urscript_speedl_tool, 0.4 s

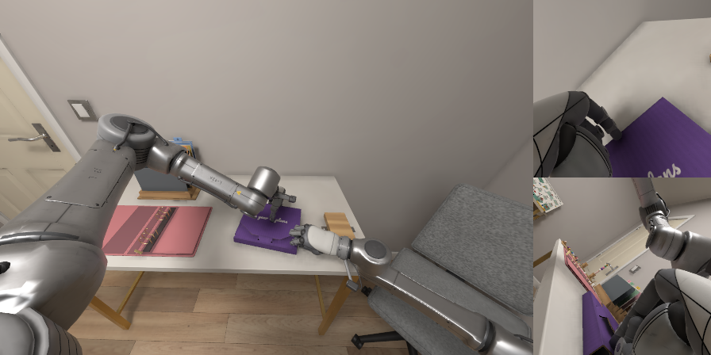R 86 520 362, -54 69 48, -75 -66 10, 0, tips 23 48 87, 19 47 133, 7 47 80, -10 43 71. L 41 515 496, -2 100 -5, -33 -5 -94, 51, tips 11 -6 134, 16 -98 135, 7 -47 80, -11 -43 71. Base. Camera 555, 0 58 82, 100 0 0

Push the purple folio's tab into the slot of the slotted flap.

speedl(in_tool([0.000, 0.000, 0.000, 0.00, 0.00, 0.00]), a=5) # right
rq_move(255) # right
set_thumb([0.000, 0.000, 0.000]) # right
set_index([0.000, 0.000, 0.000]) # right
set_middle([0.000, 0.000, 0.000]) # right
set_ring([0.000, 0.000, 0.000]) # right
speedl(in_tool([0.002, 0.008, 0.000, -0.01, 0.00, -0.01]), a=5) # left
rq_move(136) # left
set_thumb([0.000, 0.000, 0.000]) # left
set_index([0.000, 0.003, 0.001]) # left
set_middle([0.000, 0.000, 0.000]) # left
set_ring([0.000, 0.000, 0.000]) # left
set_base([0.000, 0.000, 0.000])
